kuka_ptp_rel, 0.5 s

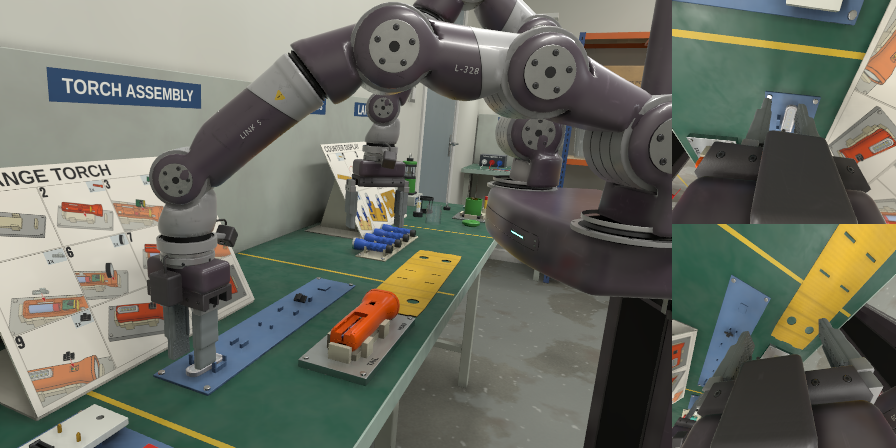R joints 2 6 30 119 2 24 68, 346 -194 144, 0 1 -100, -95 -32 -1, 94. L joints 2 65 7 59 1 51 59, 592 210 50, -2 -1 -100, 88 -47 -1, 35. Torso joints 733. Base. Camera 408 771 350, 2 -98 -22, -100 -3 5

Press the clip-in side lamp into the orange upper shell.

R: PTP_REL {A1 24.18, A2 -2.43, A3 -2.77, A4 -0.21, A5 0.15, A6 5.37, A7 -43.13}
L: PTP_REL {A1 0.02, A2 0.28, A3 -0.12, A4 -0.36, A5 -0.01, A6 0.23, A7 -0.02}
